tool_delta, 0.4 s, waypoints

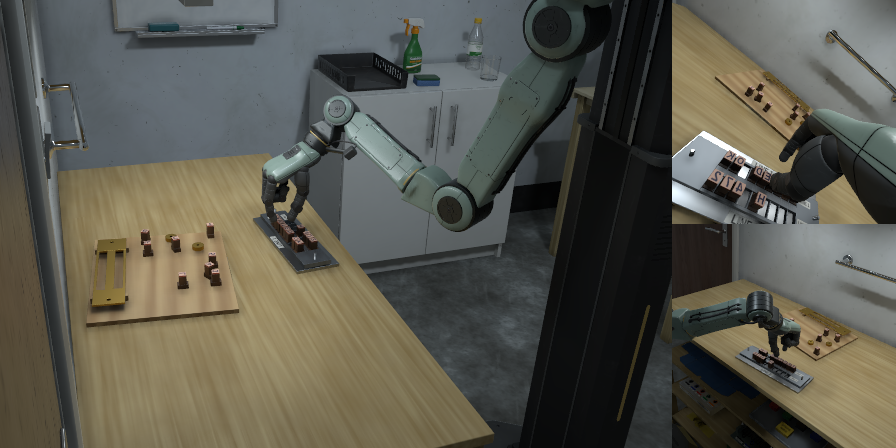R -91 702 1497, -7 100 -3, -93 -8 -35, 11, tips 20 35 149, 20 77 151, 8 53 85, -13 49 78. Base. Camera 774, 2 43 90, 100 -4 0

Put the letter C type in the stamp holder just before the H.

R492664510502500489501t500499500i500500500m499500504r500499501 B500500500
